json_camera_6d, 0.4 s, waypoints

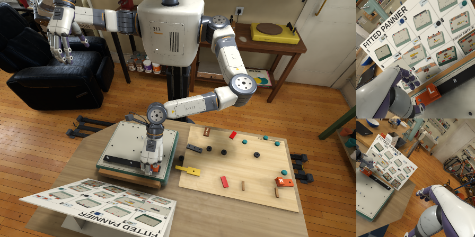R -368 -244 609, 1 62 78, -21 77 -61, 96, tips 15 -12 123, 21 106 124, 4 106 125, -13 107 122, -28 104 102. L -112 181 674, -1 63 78, 19 -76 62, 39, tips 15 -20 124, 24 -74 126, 6 -74 125, -10 -40 60, -22 -40 53. Base. Camera 772, -1 -62 -78
{"right": {"position": [-0.368, -0.244, 0.609], "rotation": [0.978, 0.159, -0.135, -0.209, 0.766, -0.609], "gripper": 0.096, "thumb": [0.015, -0.012, 0.123], "index": [0.021, 0.106, 0.124], "middle": [0.004, 0.106, 0.125], "ring": [-0.013, 0.107, 0.122], "little": [-0.028, 0.104, 0.102]}, "left": {"position": [-0.112, 0.181, 0.674], "rotation": [-0.983, -0.150, 0.109, 0.185, -0.763, 0.619], "gripper": 0.039, "thumb": [0.015, -0.020, 0.124], "index": [0.024, -0.074, 0.126], "middle": [0.006, -0.074, 0.125], "ring": [-0.010, -0.040, 0.060], "little": [-0.022, -0.040, 0.053]}, "base": [0.000, 0.000, 0.000]}

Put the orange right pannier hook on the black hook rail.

{"right": {"position": [-0.368, -0.244, 0.609], "rotation": [0.978, 0.159, -0.135, -0.209, 0.766, -0.608], "gripper": 0.096, "thumb": [0.015, -0.012, 0.123], "index": [0.021, 0.106, 0.124], "middle": [0.004, 0.106, 0.125], "ring": [-0.013, 0.107, 0.122], "little": [-0.028, 0.104, 0.102]}, "left": {"position": [-0.112, 0.171, 0.661], "rotation": [-0.982, -0.154, 0.111, 0.190, -0.767, 0.613], "gripper": 0.040, "thumb": [0.015, -0.019, 0.124], "index": [0.024, -0.074, 0.125], "middle": [0.006, -0.075, 0.125], "ring": [-0.010, -0.041, 0.062], "little": [-0.021, -0.039, 0.060]}, "base": [0.000, 0.000, 0.000]}
